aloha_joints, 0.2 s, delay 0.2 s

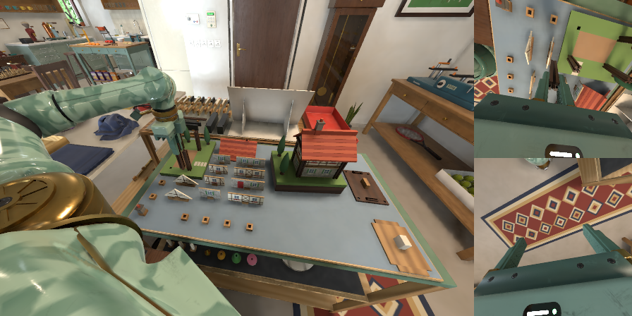R joints 50 133 -51 131 -90 84 -128, 230 -489 244, 1 -1 -100, 95 33 0, 110. L joints 93 97 -80 117 131 -115 -1, 340 486 195, 0 0 -100, 86 51 0, 16. Torso joints 316. Base. Head 39 42. Camera 139 53 539, 58 47 -67, 63 -77 0
[1.618, 1.695, -1.396, 2.035, 2.289, -2.014, -0.019, 0.14, 0.879, 2.324, -0.882, 2.287, -1.578, 1.467, -2.239, 1.00, 0.316, 0.000, 0.000, 0.000, 0.686, 0.732]

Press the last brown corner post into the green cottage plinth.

[1.576, 1.731, -1.446, 1.751, 2.190, -1.890, -0.398, 0.00, 0.878, 2.324, -0.882, 2.287, -1.578, 1.467, -2.239, 1.00, 0.316, 0.000, 0.000, 0.000, 0.686, 0.732]
